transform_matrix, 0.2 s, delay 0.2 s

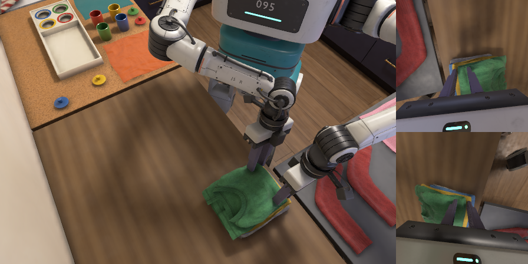R 431 118 78, 27 2 -96, -79 58 -21, 30. L 499 214 81, 17 -12 -98, 80 -56 21, 31. Base. Camera 798 88 808, -47 -21 -86, -39 92 -1
right matrix: -0.556 -0.785 0.272 0.431 -0.812 0.583 0.022 0.118 -0.176 -0.208 -0.962 0.078; gripper: 0.030
left matrix: 0.576 0.800 0.170 0.499 0.818 -0.563 -0.120 0.214 0.000 0.208 -0.978 0.081; gripper: 0.031
base: 0.000 0.000 0.000

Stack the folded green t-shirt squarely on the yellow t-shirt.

right matrix: -0.557 -0.787 0.267 0.433 -0.813 0.582 0.020 0.117 -0.171 -0.206 -0.964 0.078; gripper: 0.017
left matrix: 0.576 0.800 0.170 0.502 0.817 -0.564 -0.119 0.213 0.001 0.207 -0.978 0.081; gripper: 0.017
